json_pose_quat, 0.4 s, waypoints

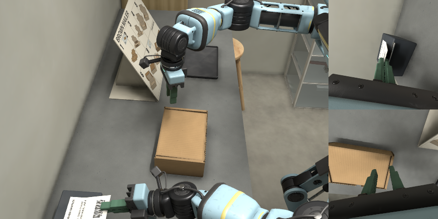R 613 -106 149, 0 -1 -100, 26 -97 1, 30. L 784 276 95, 96 -8 -26, -26 0 -96, 0. Base. Camera 638 799 901, 0 -74 -67, -100 0 1
{"right": {"position": [0.613, -0.106, 0.149], "rotation": [0.003, 0.991, 0.132, -0.002], "gripper": 0.030}, "left": {"position": [0.784, 0.276, 0.095], "rotation": [0.407, -0.543, 0.580, -0.450], "gripper": 0.000}, "base": [0.000, 0.000, 0.000]}

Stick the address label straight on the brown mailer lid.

{"left": {"position": [0.789, 0.276, 0.143], "rotation": [0.406, -0.544, 0.580, -0.450]}}
